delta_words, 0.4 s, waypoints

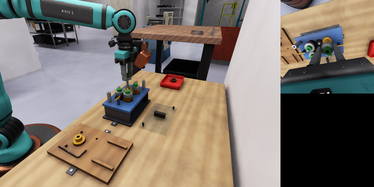R -59 260 617, 0 100 0, 42 0 91, 39. Camera 412, 0 49 87, 100 0 0

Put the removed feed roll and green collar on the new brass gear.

R down 11 close 5
